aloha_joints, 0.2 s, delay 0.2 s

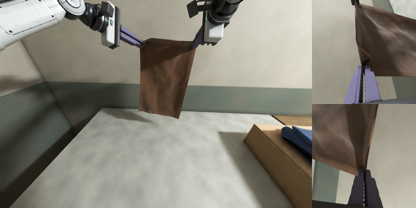R joints 151 7 -147 69 -55 33 -48, 713 -112 1344, 88 10 -47, 47 1 88, 3. L joints 121 37 -94 65 115 -46 -81, 709 139 1343, 73 -56 -38, -47 0 -88, 6. Torso joints 366. Base. Head 6 32. Camera 159 9 1358, 85 8 -52, 10 -100 0
[2.106, 0.638, -1.648, 1.141, 2.005, -0.796, -1.414, 0.05, 2.629, 0.126, -2.568, 1.203, -0.968, 0.580, -0.830, 0.02, 0.366, 0.000, 0.000, 0.000, 0.100, 0.550]

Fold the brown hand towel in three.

[2.057, 0.745, -1.711, 1.350, 1.924, -0.662, -1.324, 0.06, 2.645, 0.152, -2.583, 1.371, -1.168, 0.499, -0.608, 0.01, 0.367, 0.000, 0.000, 0.000, 0.100, 0.551]
